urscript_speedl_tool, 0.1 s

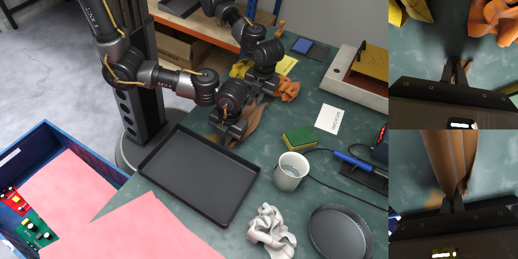R 101 727 513, 0 100 -1, 82 -1 -57, 6. L 228 725 694, 1 100 -1, 82 -1 -57, 9. Base. Camera 741, 0 79 61, 100 0 0

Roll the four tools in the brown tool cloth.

speedl(in_tool([0.003, 0.003, -0.017, 0.00, 0.00, 0.00]), a=5) # right
rq_move(244) # right
speedl(in_tool([0.003, 0.002, -0.017, 0.00, 0.00, 0.00]), a=5) # left
rq_move(235) # left
set_base([0.000, 0.000, 0.00])
